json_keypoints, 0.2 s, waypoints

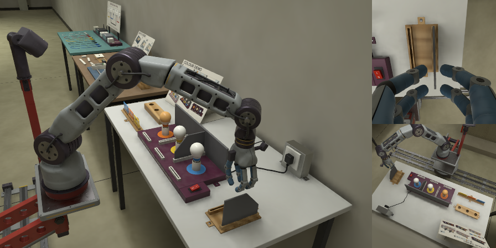R 799 -425 184, 0 0 -100, 0 -100 0, 19, tips 19 -18 146, 18 18 146, -18 17 146, -18 -18 146. Camera 277 -1055 807, 40 79 -46, 90 -44 2
{"arm": {"points": [799.5, -424.6, 303.9, 799.1, -405.5, 183.9, 799.3, -444.5, 184.0], "thumb": [18.8, -17.5, 146.4], "index": [18.4, 17.5, 146.3], "middle": [-18.4, 17.5, 146.3], "ring": [-18.4, -17.6, 146.3]}}

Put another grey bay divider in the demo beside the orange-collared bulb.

{"arm": {"points": [803.5, -425.2, 292.8, 803.1, -406.0, 172.7, 803.3, -445.3, 172.9], "thumb": [18.8, -17.6, 146.1], "middle": [-18.4, 18.3, 146.3], "ring": [-18.4, -17.9, 146.3]}}
